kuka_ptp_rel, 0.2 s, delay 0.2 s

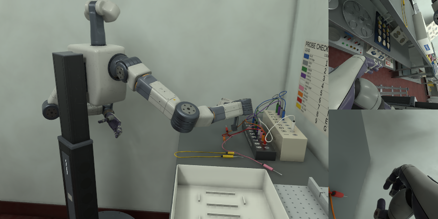R joints 8 63 -2 78 -46 75 30, 531 -425 117, 79 38 -48, -37 92 13, 11, tips 17 29 107, 17 66 108, 7 43 74, -10 40 66, -21 39 60. L joints -35 16 -11 125 79 -93 18, 98 27 15, -83 -56 -3, -51 73 46, 96, tips 15 12 123, 21 -106 124, 4 -106 125, -13 -107 122, -28 -104 102. Torso joints 770. Base. Camera -656 -1246 591, 64 70 -31, 74 -67 1

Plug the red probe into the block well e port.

R: PTP_REL {A1 12.13, A2 -5.06, A3 -8.88, A4 -8.32, A5 -9.41, A6 8.48, A7 0.46}
R: GRIP(11.2)
L: PTP_REL {A1 -0.06, A2 0.02, A3 0.01, A4 0.02, A5 0.00, A6 0.02, A7 -0.05}
